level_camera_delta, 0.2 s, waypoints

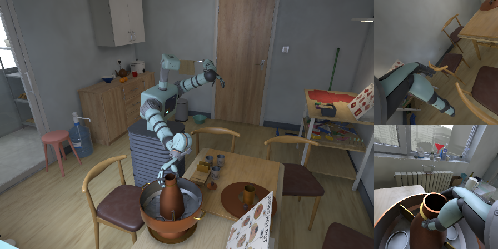R -82 662 819, 19 83 -52, -94 -1 -35, 47, tips 14 9 104, 18 67 105, 4 71 106. L 261 530 1946, 0 100 0, -88 0 47, 81, tips 13 10 103, 18 -89 104, 3 -90 105. Base. Camera 1658, -1 42 91, 100 1 0

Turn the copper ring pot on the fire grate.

R500495501500500500485t505542485i499472492m500482495 L500500501500500500500 B500500500
